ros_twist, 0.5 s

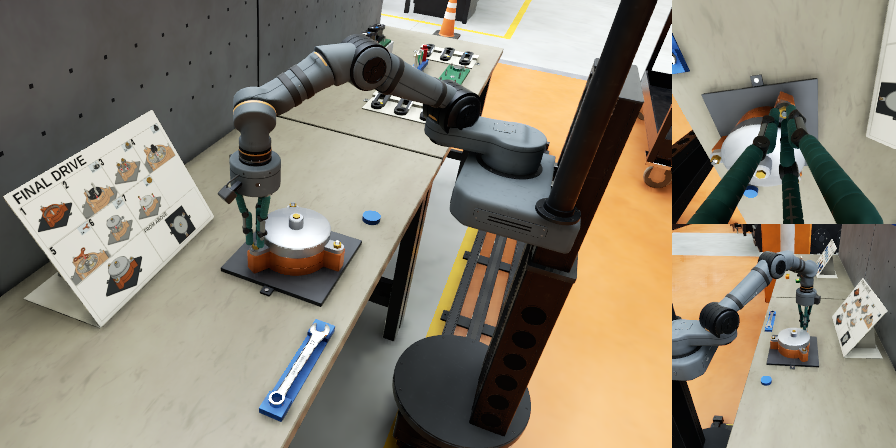R 521 387 98, 0 0 -100, 83 56 0, 14. Base. Camera 63 1203 818, 26 -77 -58, -92 -37 8

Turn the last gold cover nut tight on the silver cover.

twist: {linear: {x: 0.000, y: -0.001, z: 0.000}, angular: {x: 0.01, y: 0.00, z: 2.23}}
gripper: {position: 0.013}
cmd_vel: {linear: {x: 0.000, y: 0.000}, angular: {z: 0.000}}
